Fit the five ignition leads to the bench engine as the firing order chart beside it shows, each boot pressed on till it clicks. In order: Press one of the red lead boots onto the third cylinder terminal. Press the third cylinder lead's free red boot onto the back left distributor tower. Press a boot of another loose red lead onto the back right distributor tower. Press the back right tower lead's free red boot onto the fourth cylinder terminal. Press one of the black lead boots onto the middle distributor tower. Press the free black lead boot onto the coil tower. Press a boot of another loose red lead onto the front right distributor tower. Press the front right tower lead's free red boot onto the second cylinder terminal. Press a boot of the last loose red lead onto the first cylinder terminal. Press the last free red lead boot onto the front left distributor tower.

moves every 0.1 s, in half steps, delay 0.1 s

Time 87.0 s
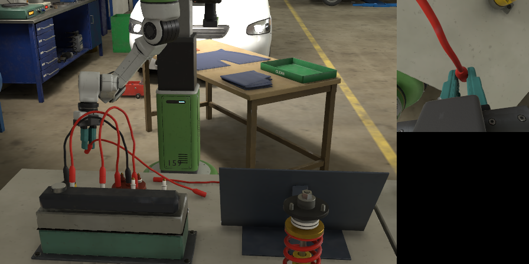C521 R407669646496597475423481439017e413642740

R570480412473518474500
R572480415473518474500
R574480416475516476500
R575482418475516476500e561544448
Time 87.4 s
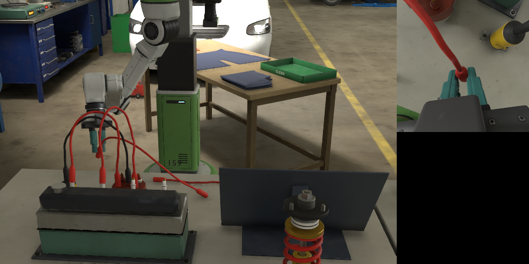C521 R421664627509590457413486453017e420651728

R575484418474516474500
R568490423475516476500
R558500434477514479500
R541510451483512485500
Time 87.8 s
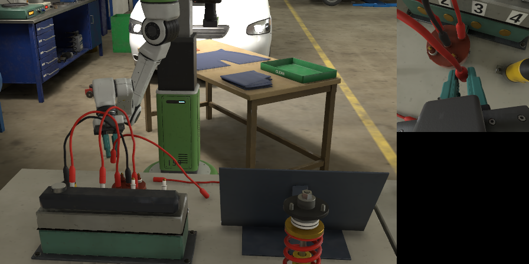C521 R436661610518578441407495465017e432660718

R521516472490506491500
R508514488496502495500
hold
R502500499
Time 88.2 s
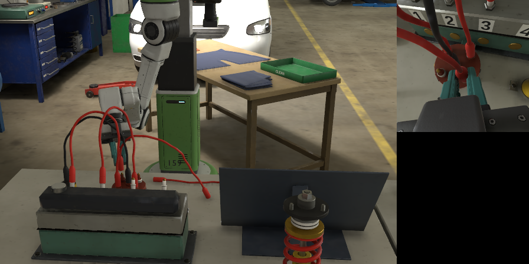C521 R441664603521571433405499470017e440663717

hold
hold
hold
hold
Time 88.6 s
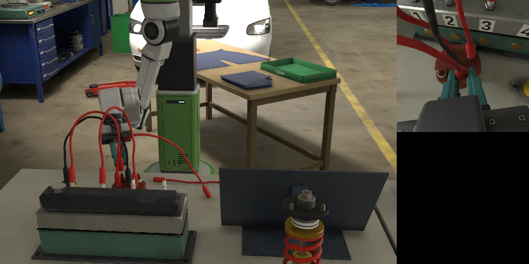C521 R442664603521571433405500470017e440663716

hold
R500504500
R500510500
R500518500
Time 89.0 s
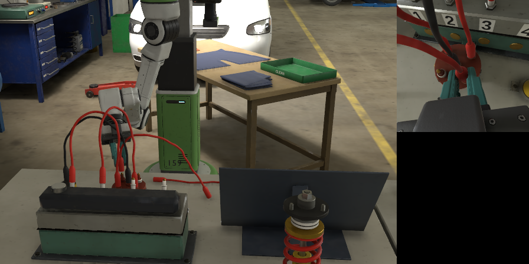C521 R442665603521571433405500470017e440663717

R500524500
R500528500
R500528500e504500516
R498526501e504500511
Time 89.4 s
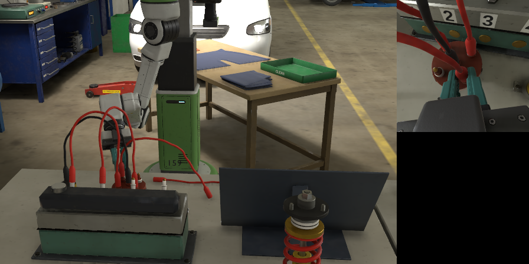C521 R442669602521571432405500470017e440662719

R498526501e501500508
R498526501e499502503
Re502504499
hold
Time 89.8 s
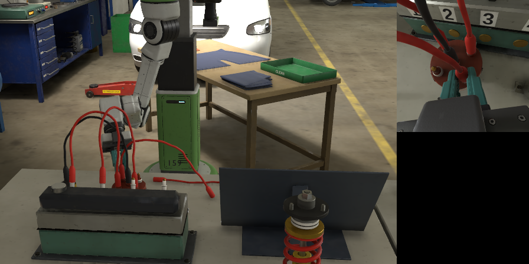C521 R442671602521569431405500470017e440662721

hold
hold
hold
R498512501
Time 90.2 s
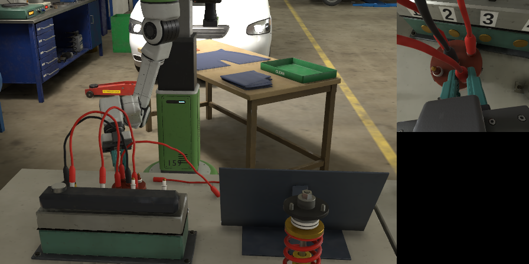C521 R442671602521569431405500470017e440662721

R498506501
R500502500
R500500500503502501510
R500500500502502499508
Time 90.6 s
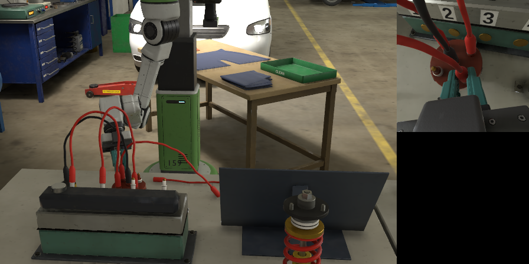C521 R442671602521571432405500470017e440662720

hold
hold
hold
hold
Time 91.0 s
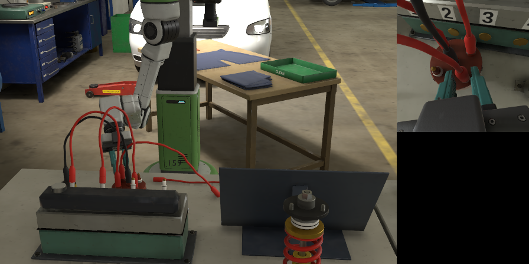C521 R442671602521571433404500471025e440662720

hold
hold
R499494509
R497486520
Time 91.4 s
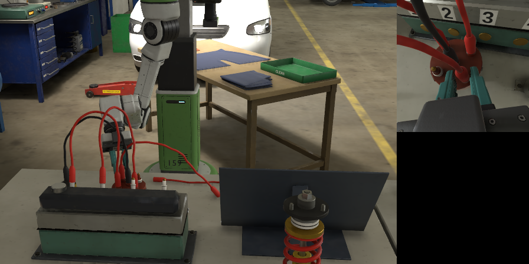C521 R442671603521571433404500471025e440662720

R495476536502502499500
R499470550505506496511e488490535
R518476555509512490500e500494537
R544490551512516487500e509496533
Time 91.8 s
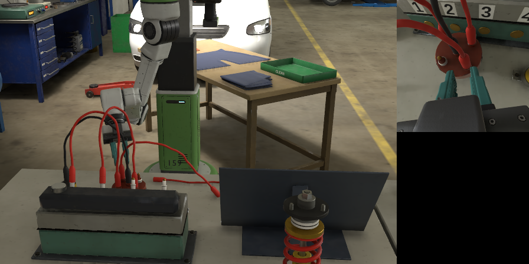C521 R442666611520572434404503474025e438661725

R576510539515520483500e500494526
R595524529517522483500e479488517
R607532524517522483500e465486503
R608534523514522481500e461488490
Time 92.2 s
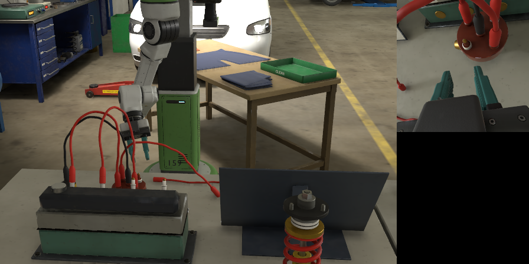C521 R458668618519576439402516489036e437659731

R604532523514522481500e440482468
R600530523515520483500e420472441
R600530523515520483500e423470415
R604532523514522481500e452482403
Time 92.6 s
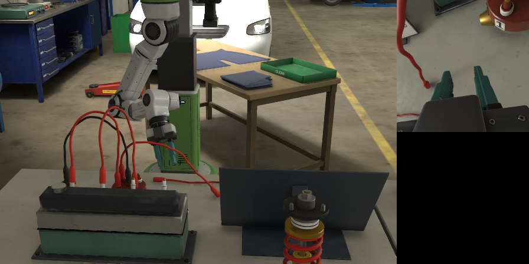C521 R480675623520580444404528506036e425655725

R608534521516524481500e492500404
R610532523516524481500e529516422
R603532519516522481500e547524440
R589532512515520483500e548522453
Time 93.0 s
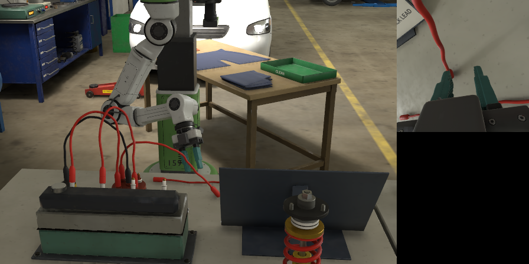C521 R503682628522583449411539526036e422655706

R563528501510514487500e535514464
R535520495505508491500e519506477
R512512493503504497500e506502489
hold
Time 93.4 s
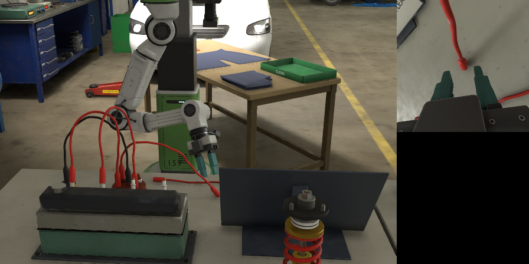C521 R514687628524585453418543536036e429658698

R502500499
hold
hold
R506514498499500498500
R512532493
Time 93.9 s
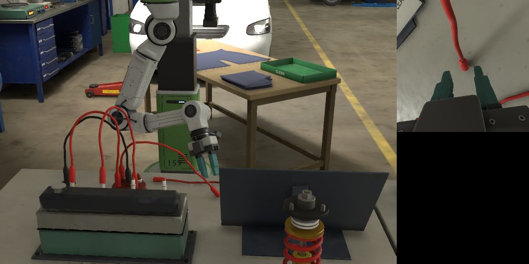C521 R514688627524585453418544537036e430658697

R518548486
R519552482
R513540484
R508524488500500500464
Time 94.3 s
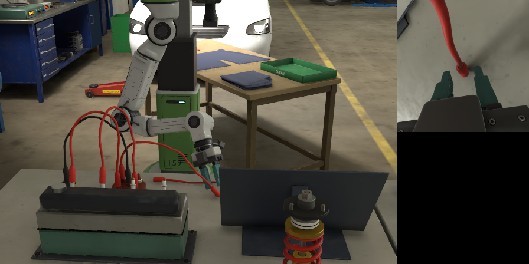C521 R518698624524585453418544537036e433659697

R503512492
hold
R499500498
hold
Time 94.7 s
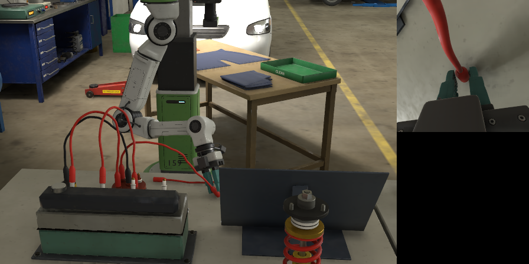C521 R518700623524585453418544537018e434660697

R500500500
hold
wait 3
R500486500500502500500
R497472497499504503500
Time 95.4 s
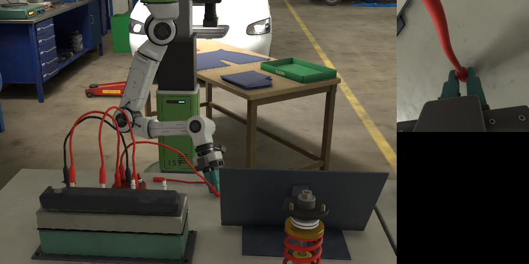C521 R518700623524585453418544537016e434660697

R483450485497510508500
R467436470492518512500
R448432452489524515500
R433434436488526520500e548516496
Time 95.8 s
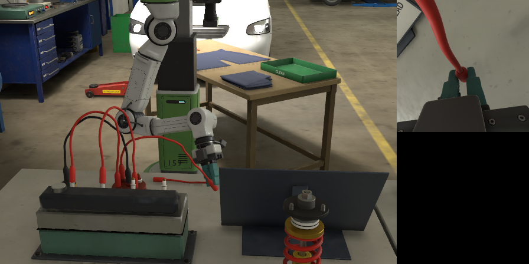C521 R515691620517584449419541542016e438661696

R423438427488528520500e558516494
R421438426487528520500
R422440428487528520500
R422442430488528520500e542502466
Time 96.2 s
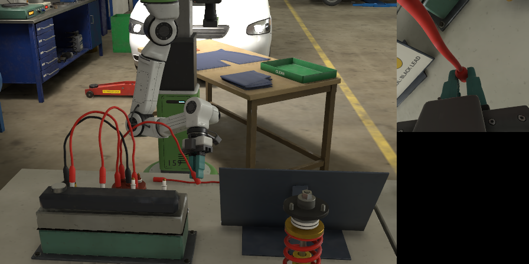C521 R500677605495581441423534554016e449664694

R420442431488528520500e503486436
R420438429487526520500e468472416
R421436426487526520500e460464411
R422436428487528520500e463458413
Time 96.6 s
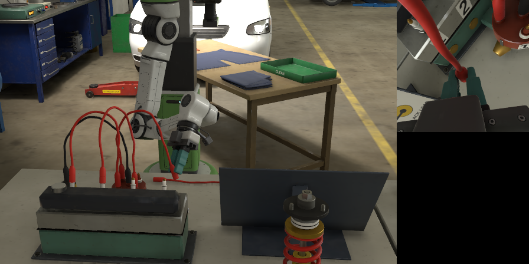C521 R483665591472574439431528566016e451662683

R422436430486528519500e468454420
R423438432488528518500e473454427
R429454436490524517500e480460439
R439472445491522516500e484468455
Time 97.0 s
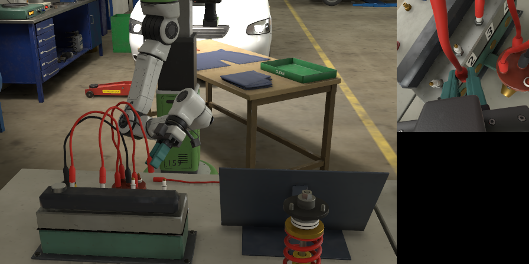C521 R466652576449563441441526577016e444652665

R458492461492514512500e490480474
R478504477496508506500
R492508490
hold
